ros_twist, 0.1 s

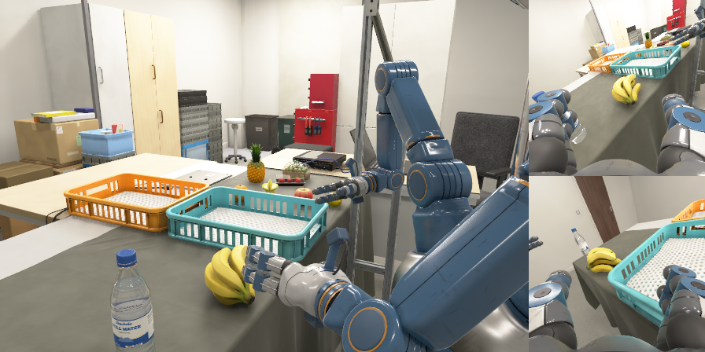R 193 -413 174, 99 9 -11, 4 -93 -38, 109, tips 0 -67 117, 15 65 118, -15 65 118. L 508 44 224, 8 -99 -11, -96 -5 -28, 109, tips 0 67 116, 15 -64 118, -15 -64 118. Camera 717 531 516, -31 -91 -26, -95 32 0

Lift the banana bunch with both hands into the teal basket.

right_twist: {linear: {x: 0.156, y: 0.053, z: -0.001}, angular: {x: 0.17, y: 0.36, z: 0.15}}
right_gripper: {position: 0.090}
right_thumb: {thumb_x: 0.000, thumb_y: 0.023, thumb_z: -0.001}
right_index: {index_x: 0.000, index_y: -0.026, index_z: -0.003}
right_middle: {middle_x: 0.000, middle_y: -0.026, middle_z: -0.003}
left_twist: {linear: {x: 0.034, y: -0.157, z: -0.054}, angular: {x: 0.28, y: 0.53, z: 0.30}}
left_gripper: {position: 0.090}
left_thumb: {thumb_x: 0.000, thumb_y: -0.028, thumb_z: -0.002}
left_index: {index_x: 0.000, index_y: 0.033, index_z: -0.003}
left_middle: {middle_x: 0.000, middle_y: 0.033, middle_z: -0.003}
